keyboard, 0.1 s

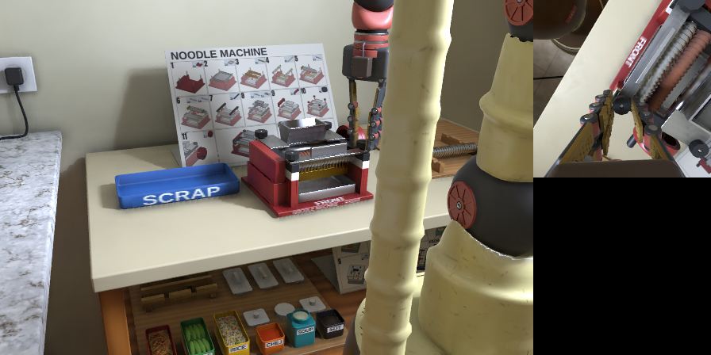R 196 300 937, 0 100 -1, -85 1 53, 26. Camera 432, 0 38 92, 100 0 0

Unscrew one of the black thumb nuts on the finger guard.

> q2 z15
